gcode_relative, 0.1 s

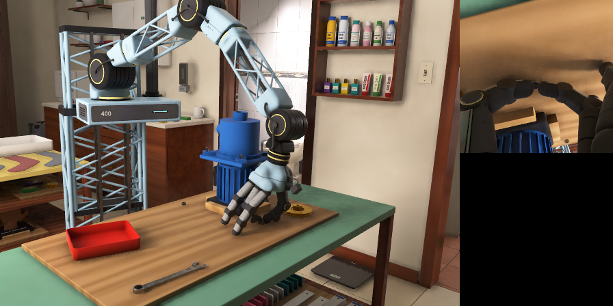R 795 198 820, -15 -13 -98, 3 -99 12, 5, tips 0 -16 158, 30 101 173, 0 12 160, -30 99 174. Base. Camera 1687 -441 1240, -84 50 -21, 51 86 2

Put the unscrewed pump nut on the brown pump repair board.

G91 G1 X0.1 Y0.1 Z1.0 A0.0 B0.0 C0.0 S4.3
M100 (thumb) 0.0 -1.5 0.5
M100 (middle) 0.0 2.0 0.5
